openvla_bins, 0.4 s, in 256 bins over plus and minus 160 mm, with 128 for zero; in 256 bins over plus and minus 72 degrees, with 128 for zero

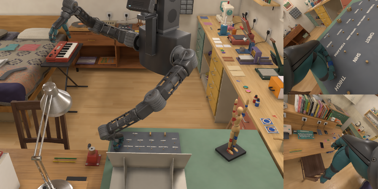R -515 -357 1693, 0 85 52, -72 36 -59, 96, tips 15 -12 123, 21 106 124, 4 106 125, -13 107 122. L -145 340 1711, 4 85 52, -48 47 -74, 8, tips 18 -27 106, 19 -55 108, 6 -44 71, -10 -40 64. Base. Camera 1186, 0 -85 -52

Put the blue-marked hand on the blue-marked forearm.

128 128 128 128 128 128 255 128 128 128 128 128 128 128 128 128 128 128 128 128 126 127 128 128 128 16 128 128 128 128 129 128 128 128 128 128 127 128 128 128 128
